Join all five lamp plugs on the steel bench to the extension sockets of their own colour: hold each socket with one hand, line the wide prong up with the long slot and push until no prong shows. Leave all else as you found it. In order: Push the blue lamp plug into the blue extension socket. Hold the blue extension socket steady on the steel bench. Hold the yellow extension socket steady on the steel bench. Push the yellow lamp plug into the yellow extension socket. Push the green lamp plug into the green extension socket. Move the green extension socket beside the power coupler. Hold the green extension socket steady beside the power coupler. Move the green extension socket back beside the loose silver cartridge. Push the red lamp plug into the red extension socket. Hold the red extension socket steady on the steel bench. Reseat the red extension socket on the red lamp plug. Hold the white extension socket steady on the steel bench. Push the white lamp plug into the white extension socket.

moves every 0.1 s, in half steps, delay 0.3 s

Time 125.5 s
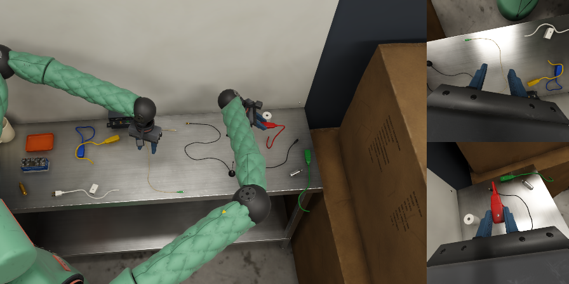C558 R557866499570572500501499400025e529795375 L441855459496599487405500531046e323771491

R512588473501514502500
R520594452501526502500
R524580437500532500500
R525564428500536500500
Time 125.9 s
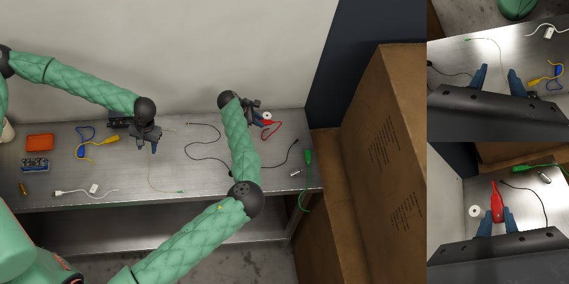C558 R557881504569572502503500400025e526804380 L441855459496599487405500531046e323771491

R523546433500532500500
R520536441499528498500
R516528451499520498500
R510526463500514500500
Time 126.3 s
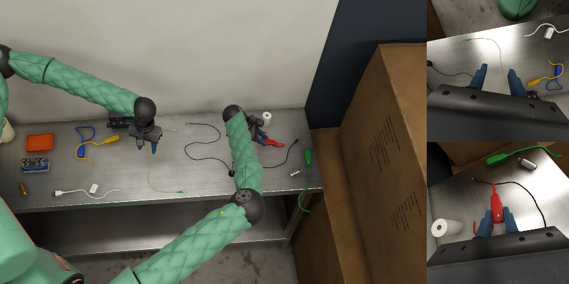C558 R562896492568573487481500402025e527811379 L442855459496599487405500531046e323771491

R503512481500506500500
hold
hold
hold
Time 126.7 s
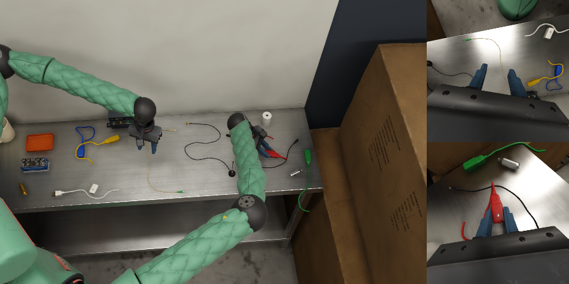C558 R566902483565572478468500405025e529815376 L441855459496599487405500531046e323771491

R499496498
hold
R500498500
hold
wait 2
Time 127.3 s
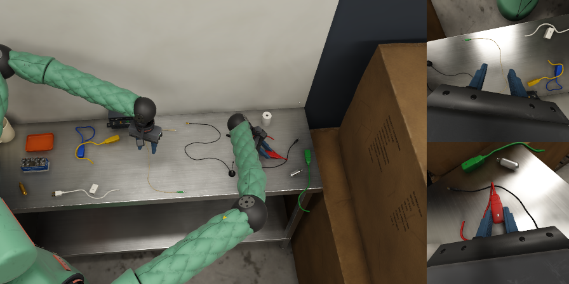C558 R566902483566572478468500405025e530815375 L442855459496599487405500531046e323771491

R499500492
R498506490500502500513
R499504492
hold
hold
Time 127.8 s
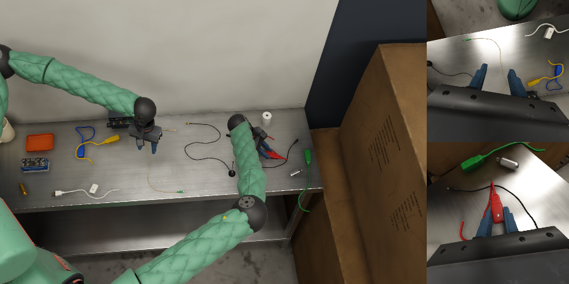C558 R566904482566572478468500405025e530816375 L441855459496599487405500531046e323771491

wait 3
R497462497
R493424494500498500509
R484392488500492504500
R472382477498488510500
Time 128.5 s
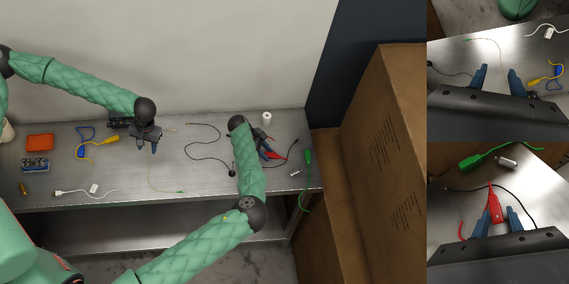C558 R566903482565572477467500405038e530815375 L442855459496599487405500531046e323771491

R459380468496480515500
R448394457494470520500
R435406448494460525500
R425418439494450527500
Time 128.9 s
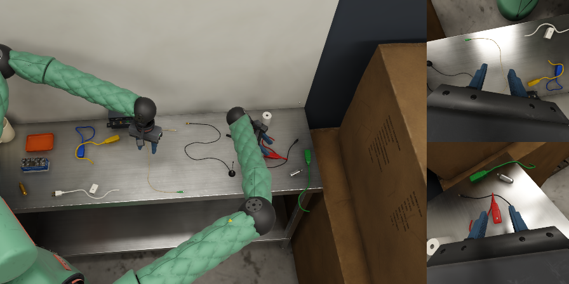C558 R563883480564574481473498404047e535804368 L442855459496599487405500531046e323771491

R415436433497444528500
R408448427498438529500e533484402
R412464430500438524500
R423478440502446519500
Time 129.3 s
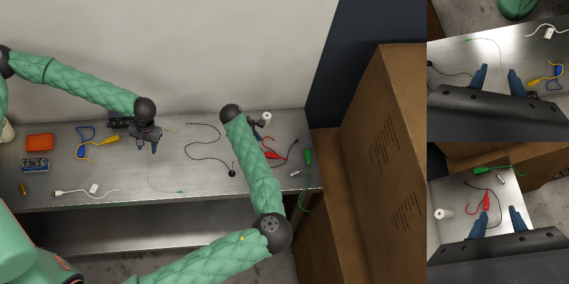C558 R547861467553585498509492401047e546790342 L442855459496599487405500531046e323771491

R442490458502462514500
R463496475501476508500
R481498491500488504500
R492498497
